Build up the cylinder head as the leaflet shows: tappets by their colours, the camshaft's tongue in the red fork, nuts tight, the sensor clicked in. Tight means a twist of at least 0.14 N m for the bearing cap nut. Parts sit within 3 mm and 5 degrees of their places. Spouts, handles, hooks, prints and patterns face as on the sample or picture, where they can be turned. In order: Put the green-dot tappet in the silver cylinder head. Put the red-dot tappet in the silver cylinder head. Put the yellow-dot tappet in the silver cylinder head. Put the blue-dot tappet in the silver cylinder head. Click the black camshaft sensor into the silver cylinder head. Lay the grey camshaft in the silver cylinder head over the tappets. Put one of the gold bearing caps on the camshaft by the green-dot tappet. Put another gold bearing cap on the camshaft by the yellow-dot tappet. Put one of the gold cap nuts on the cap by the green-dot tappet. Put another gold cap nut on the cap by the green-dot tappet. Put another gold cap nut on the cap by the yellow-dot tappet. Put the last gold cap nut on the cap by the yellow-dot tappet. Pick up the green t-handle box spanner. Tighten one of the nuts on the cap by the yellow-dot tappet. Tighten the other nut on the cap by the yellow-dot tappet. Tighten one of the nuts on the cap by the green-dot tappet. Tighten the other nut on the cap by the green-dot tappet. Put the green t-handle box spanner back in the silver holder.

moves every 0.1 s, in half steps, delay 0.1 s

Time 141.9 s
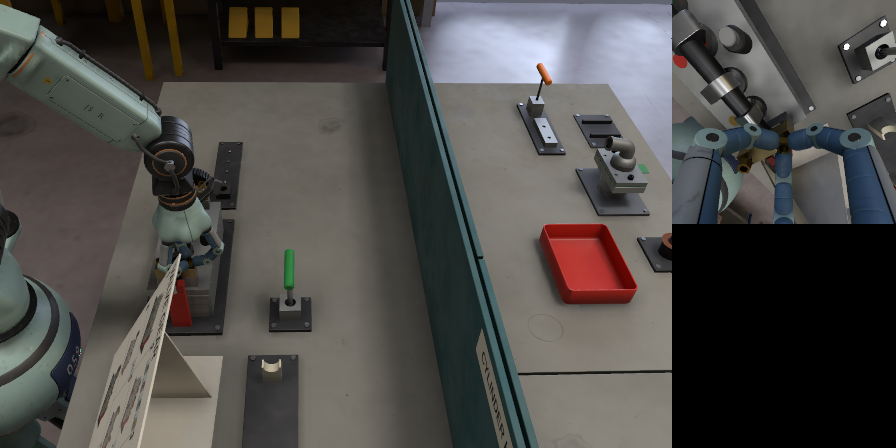C542 R443703450500600500550500413012t500486632i512507632m488506632e379584436

Ri505503500m495503500
Ri503502501m497502501
hold
R500490500
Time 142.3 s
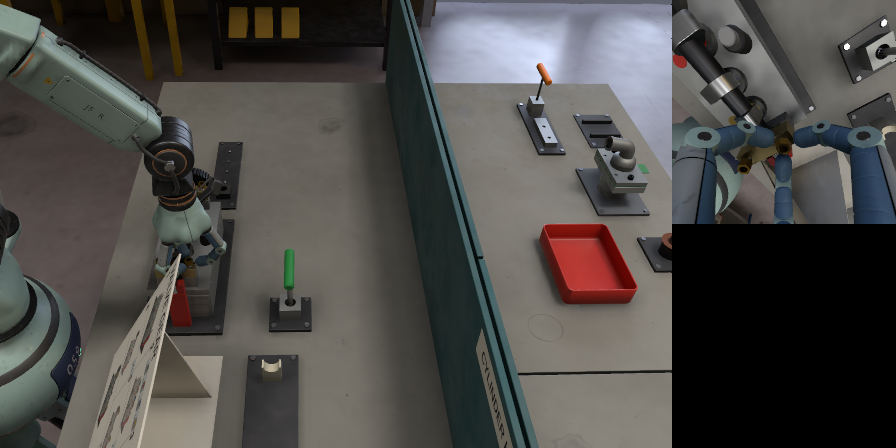C542 R443704450500600500550500413023t500480632i517509632m483509632e379584436

R500470500m500501500
R500460500
R500462500
R500474500
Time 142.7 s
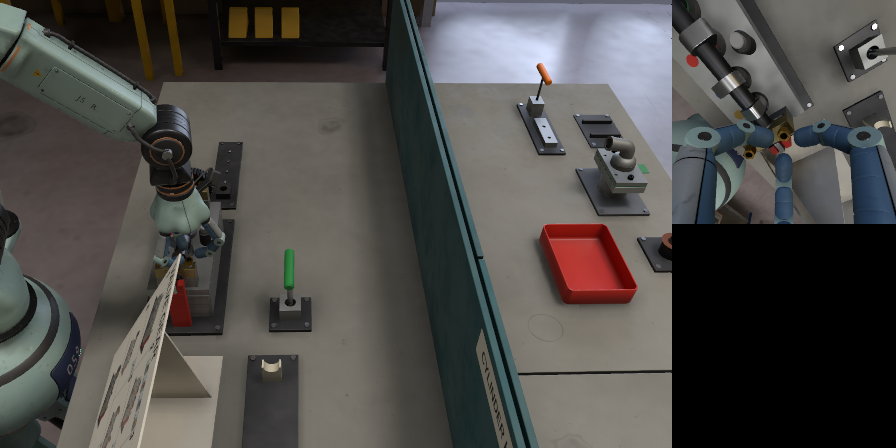C542 R443697450500600500550500413024t500480632i517510633m483510633e375583435

R500490500
hold
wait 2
Rt500493506i506504506m494504506
Rt500477514i523514515m477513515
